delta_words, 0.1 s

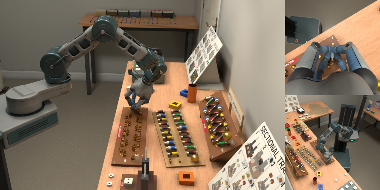R -37 745 1435, -42 87 27, 90 35 26, 7, tips 0 -9 153, 8 0 151, 0 17 156, -17 0 156. Base. Camera 794, 1 44 90, 100 -1 0

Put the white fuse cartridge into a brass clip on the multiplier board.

R right 1 down 1 tipaway 0 close 7t500515491i478500484m500467477r533500477 B500500500
